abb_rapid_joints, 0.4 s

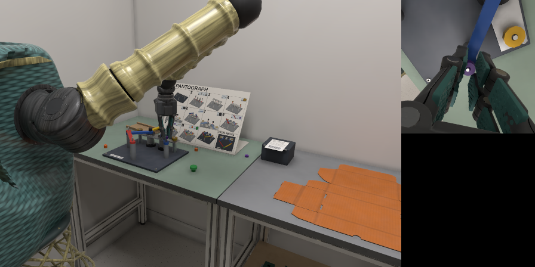R joints 134 38 38 124 -69 -56 21, 599 -173 120, -1 0 -100, 68 -73 -1, 13. Torso joints 566. Base. Camera -446 -786 563, 86 37 -34, 41 -91 3
MoveAbsJ [134.3,37.7,38.0,124.1,-69.0,-56.4,20.9], vmax, fine, tool0;
g_MoveTo 12.9;
Set_torso [565.8];
Set_base [0.0,0.0,0.0];

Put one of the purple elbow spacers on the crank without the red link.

MoveAbsJ [133.3,37.6,37.9,124.2,-70.2,-55.8,21.7], vmax, fine, tool0;
g_MoveTo 0.0;
Set_base [-0.1,0.0,0.0];
